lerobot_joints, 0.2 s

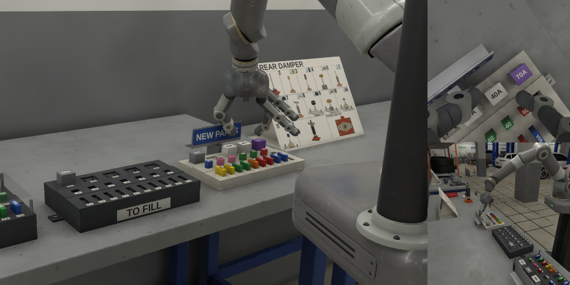R joints -31 45 -39 93 15 39 88, 731 -16 948, 29 -19 -94, -38 -92 7, 43, tips 0 -34 176, 30 125 157, 0 32 178, -30 121 160. Torso joints 779. Camera -499 547 1317, 89 -35 -29, -35 -94 4
{"j1.pos": -30.9, "j2.pos": 45.3, "j3.pos": -38.6, "j4.pos": 93.3, "j5.pos": 15.0, "j6.pos": 39.3, "j7.pos": 87.5, "grip.pos": 28, "thumb_x.pos": 0.0, "thumb_y.pos": -34.1, "thumb_z.pos": 175.9, "index_x.pos": 30.3, "index_y.pos": 124.5, "index_z.pos": 157.1, "middle_x.pos": 0.0, "middle_y.pos": 32.2, "middle_z.pos": 177.8, "ring_x.pos": -30.3, "ring_y.pos": 121.1, "ring_z.pos": 160.3, "t1.pos": 778.8}

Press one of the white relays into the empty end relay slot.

{"j1.pos": -30.3, "j2.pos": 46.7, "j3.pos": -37.6, "j4.pos": 93.6, "j5.pos": 16.6, "j6.pos": 37.0, "j7.pos": 87.8, "grip.pos": 28, "thumb_x.pos": 0.0, "thumb_y.pos": -34.4, "thumb_z.pos": 176.0, "index_x.pos": 30.3, "index_y.pos": 124.3, "index_z.pos": 157.8, "middle_x.pos": 0.0, "middle_y.pos": 31.8, "middle_z.pos": 178.4, "ring_x.pos": -30.3, "ring_y.pos": 124.1, "ring_z.pos": 157.6, "t1.pos": 778.9}
